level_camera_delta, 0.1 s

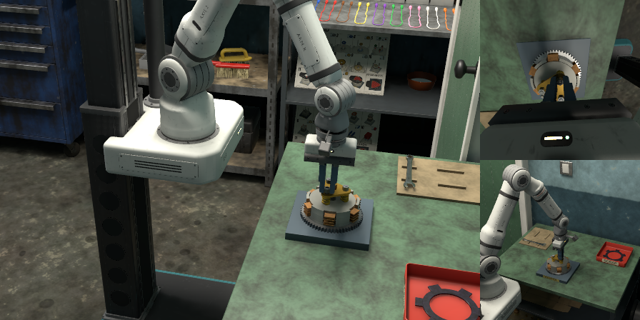R 204 779 1265, 0 100 1, -98 0 20, 12. Base. Camera 890, 0 49 87, 100 -1 0

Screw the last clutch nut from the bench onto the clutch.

R499500500500561500488 B500500500
